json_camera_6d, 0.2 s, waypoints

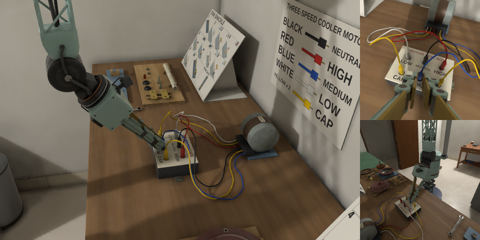R -71 62 967, 57 53 62, 39 49 -78, 11. Camera 651, 1 -84 -54
{"arm": {"position": [-0.071, 0.062, 0.967], "rotation": [0.721, -0.688, -0.077, 0.386, 0.492, -0.780], "gripper": 0.011}}

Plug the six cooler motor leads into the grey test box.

{"arm": {"position": [-0.071, 0.071, 0.973], "rotation": [0.729, -0.682, -0.067, 0.387, 0.491, -0.781], "gripper": 0.000}}
